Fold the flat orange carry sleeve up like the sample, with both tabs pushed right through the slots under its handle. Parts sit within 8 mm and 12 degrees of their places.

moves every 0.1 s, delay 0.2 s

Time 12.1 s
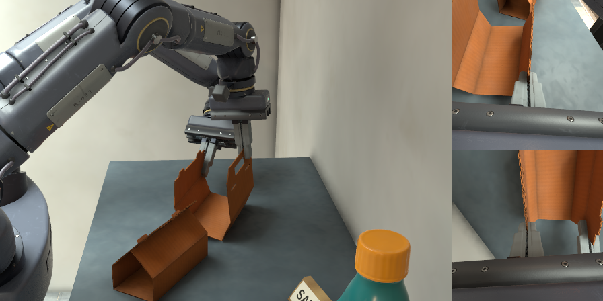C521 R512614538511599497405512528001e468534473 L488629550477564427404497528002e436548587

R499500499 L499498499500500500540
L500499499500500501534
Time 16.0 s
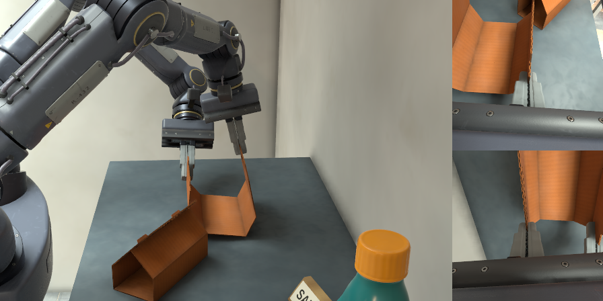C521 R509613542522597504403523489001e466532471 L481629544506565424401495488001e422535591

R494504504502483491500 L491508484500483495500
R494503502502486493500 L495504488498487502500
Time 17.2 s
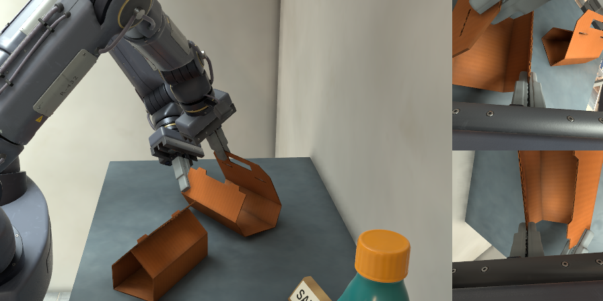C521 R501616542534589530433546441001e463523459 L483630534527556422435451442001e422534590

R496500493502492498500 L506500501488492509500
L503499501493495505500
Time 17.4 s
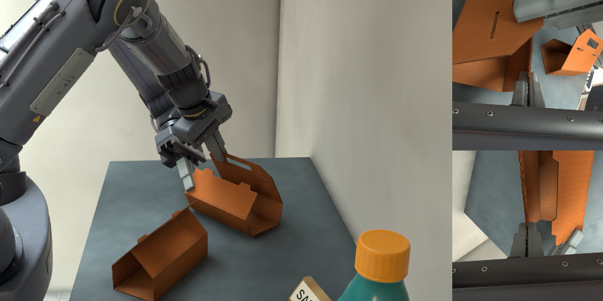C521 R500615541534587535439549438001e463522455 L485630534527552419444440443001e424537591

L501499501
hold
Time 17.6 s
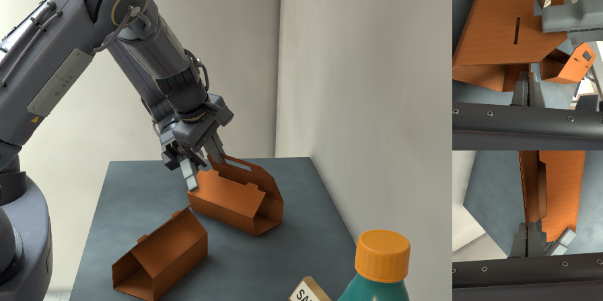C521 R499616539533586540445551434001e463521453 L487630534529545415456428447001e426540592

hold
R503496501494501504500 L501499501498500501500
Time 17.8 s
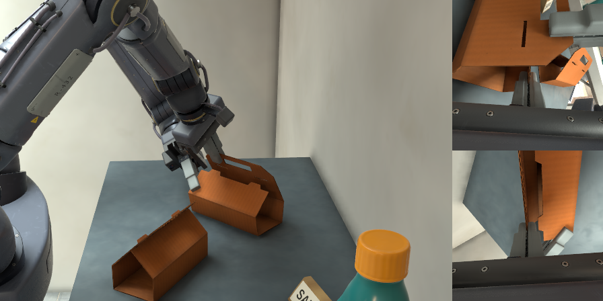C521 R498616539532586540446552433001e463521452 L487630534529544415458426448001e426541592

R506493505488500509500 L502498503496500503500
R508492507486500512500 L503499505494499505500
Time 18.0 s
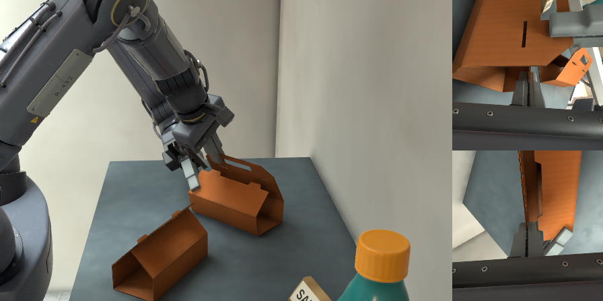C521 R498616539532586540446552433001e463521453 L487630534529544415458426448001e426541592

R507493507486500512500 L502499505494499505500
R506493507485500512500 L502499505494500504500
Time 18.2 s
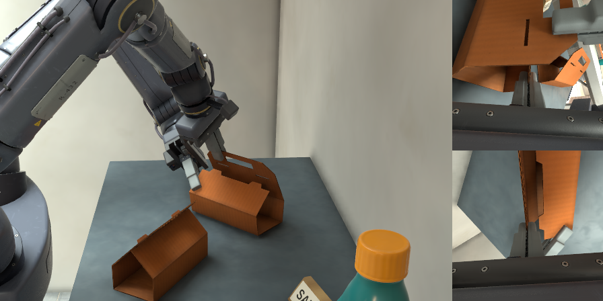C521 R500614540527590533443543430001e466525454 L488630534528542414459424450001e426542592

R507494507485500512500 L502500505494500504500
R507496507485500511500 L503501505494499505500
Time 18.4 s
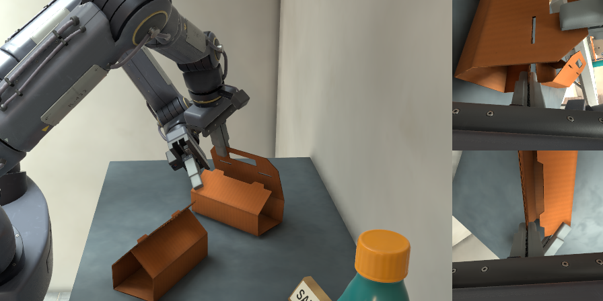C521 R501613542519595524440531426001e470529458 L489630535527539412462420453001e427543593

R506497506486500510500 L502501504494499504500
R502498501495500503500 L500500501498499501500
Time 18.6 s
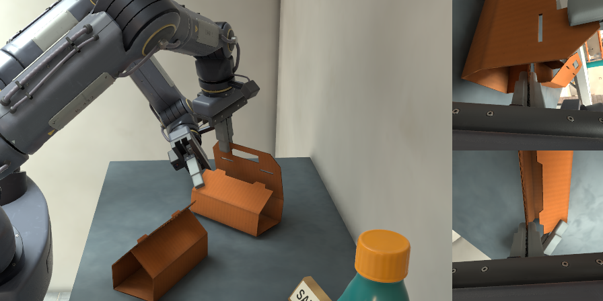C521 R503612544510599514438517423001e472534464 L489630536525536410465417457001e429545593

R497500494505500495500 L498499498502500498500
R493501488513501488500 L496497495505500495500
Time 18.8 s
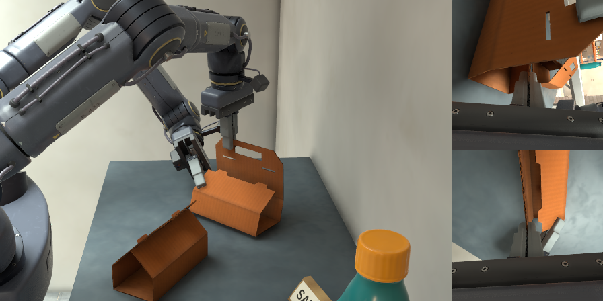C521 R504611546503600504437505422001e472539472 L490631537524533409468414460001e430547594

R491502487516501485500 L495498495507500494500
R491504487518500485500 L495498495507499493500
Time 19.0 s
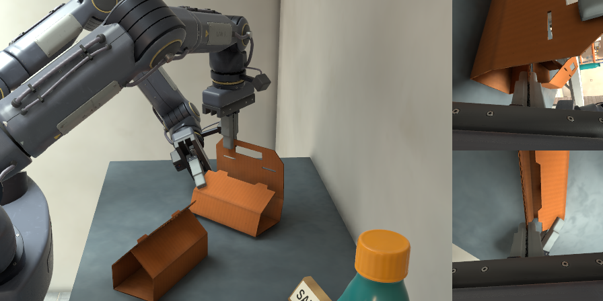C521 R504612546505600507437508422001e472538470 L490631537524534409467415459001e429547594

R491506486518500485500e486476468 L495499495507499493500
R493506488515500487500 L496499496506499495500
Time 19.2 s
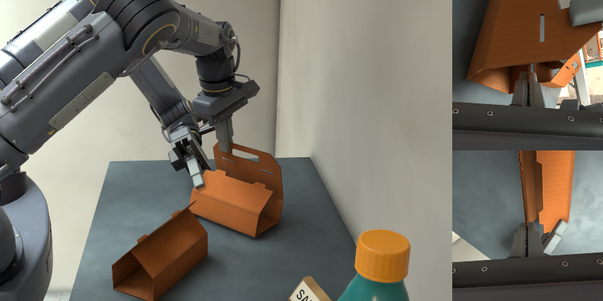C521 R502612543515597518438523425001e470531461 L489630536526537411464418455001e428545593

R494504491511500490500 L496499497505499496500
R497502494506500494500
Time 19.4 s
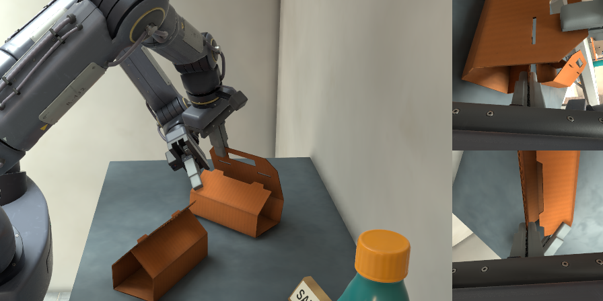C521 R500613542522593528441535427001e467526454 L489630535527540412461421452001e427543593

hold
L499499500
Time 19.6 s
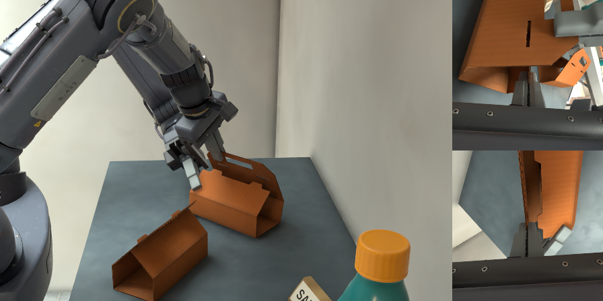C521 R499615539530587538445549432001e465523452 L488630534529543415458425448001e426541592

L499499500500500499500
hold
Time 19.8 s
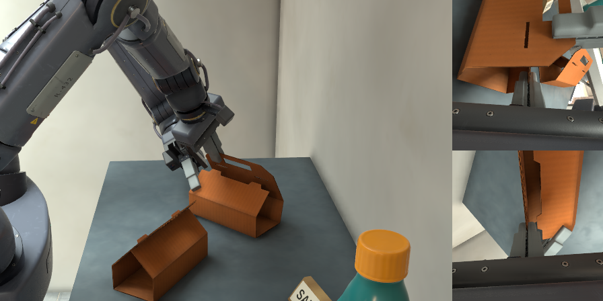C521 R498615539532586540446551433001e464522452 L488630534529544415458426447001e426541592

R499500498501501499500
R497502495503501496500
R495503492506501493500 L499499501500499499500
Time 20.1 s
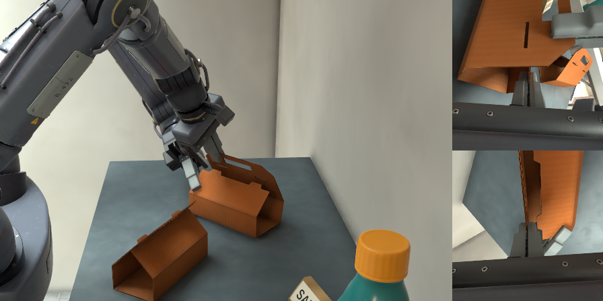C521 R498615539532586540446551433001e464522452 L488630534529544415457426447001e426541592

R495503491508501491500 L499500500501499498500
R494504491507501493500 L498500500
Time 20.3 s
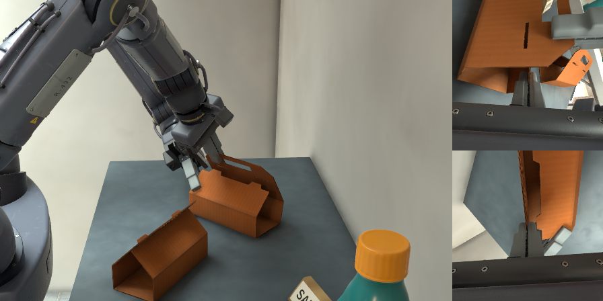C521 R498615539533585541446552434001e462521452 L488630534529544415457426447001e426541592

R495504492505501496500 L498500500
R496503494503501498500e494497504
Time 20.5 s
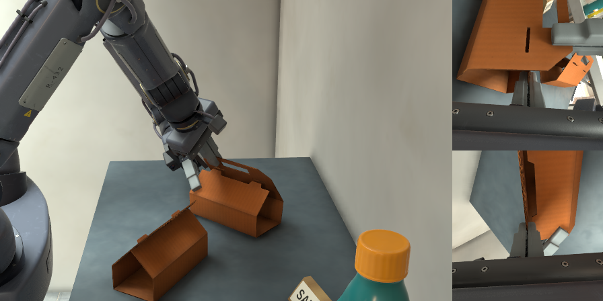C521 R497616538537581545449558437001e457517454 L488630534530544415457427447001e426541592

Re497498503 L500500501499499501500
R499501496 L500500502497499502500
